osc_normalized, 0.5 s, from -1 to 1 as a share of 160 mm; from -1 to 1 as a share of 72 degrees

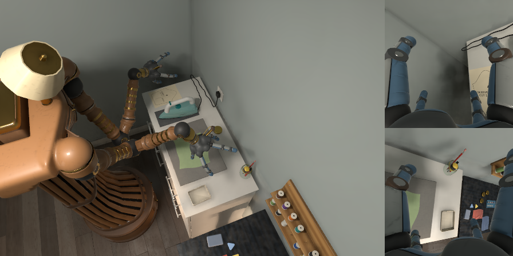R 701 -271 238, 52 -33 -79, -53 -85 0, 195, tips 0 -109 179, 147 0 157, 0 110 178, -146 0 158. L 639 482 231, 75 43 -50, 50 -87 0, 195, tips 0 110 179, 110 0 179, 0 -110 179, -110 0 179. Camera 369 -846 1586, 18 50 -85, 94 -35 -1

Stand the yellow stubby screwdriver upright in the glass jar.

done
